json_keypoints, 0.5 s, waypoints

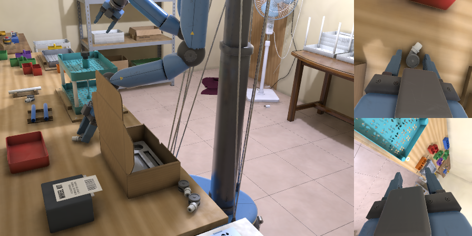R 470 -308 336, 57 -31 -76, 78 -8 62, 60. L 474 231 22, 46 23 -86, 45 -89 -1, 56. Base. Camera 175 1362 617, -4 -91 -42, -100 4 2
{"right": {"points": [401.4, -270.3, 427.5, 438.2, -304.5, 311.4, 500.9, -310.9, 360.7]}, "left": {"points": [419.6, 202.7, 124.6, 491.3, 197.0, 21.3, 457.4, 264.8, 21.8]}, "base": [0.0, 0.0, 0.000]}

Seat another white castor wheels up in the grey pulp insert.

{"right": {"points": [401.4, -270.4, 427.4, 438.2, -304.6, 311.3, 500.9, -310.9, 360.6]}, "left": {"points": [405.4, 194.7, 113.7, 490.9, 194.8, 21.4, 457.6, 262.9, 21.7]}, "base": [-0.1, 0.0, 0.000]}
